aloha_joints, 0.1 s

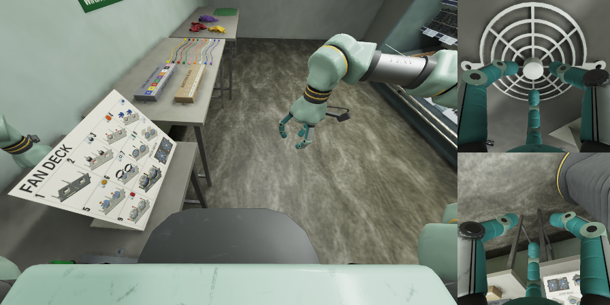R joints 106 46 -100 111 -113 107 83, 461 -223 209, 0 0 -100, -59 81 0, 50, tips 0 -33 147, 29 17 147, -29 16 147. L joints 90 72 -113 54 -101 85 -70, 420 678 50, 0 0 -100, 90 -43 0, 48, tips 0 32 146, 28 -16 146, -28 -16 146. Torso joints 474. Base. Head 0 52. Camera 101 2 583, 62 0 -79, 0 -100 0
[1.577, 1.264, -1.972, 0.949, -1.766, 1.485, -1.228, 0.34, 0.000, 0.032, 0.146, 0.028, -0.016, 0.146, -0.028, -0.016, 0.146, 1.850, 0.806, -1.737, 1.932, -1.973, 1.862, 1.452, 0.35, 0.000, -0.033, 0.147, 0.029, 0.017, 0.147, -0.029, 0.016, 0.147, 0.474, 0.000, 0.000, 0.000, 0.001, 0.902]

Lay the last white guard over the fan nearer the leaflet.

[1.490, 1.254, -1.953, 0.936, -1.711, 1.403, -1.207, 0.20, 0.000, 0.021, 0.146, 0.019, -0.010, 0.146, -0.018, -0.010, 0.146, 1.850, 0.806, -1.737, 1.932, -1.973, 1.862, 1.452, 0.35, 0.000, -0.034, 0.147, 0.029, 0.017, 0.147, -0.028, 0.016, 0.147, 0.474, 0.000, 0.000, 0.000, 0.001, 0.902]
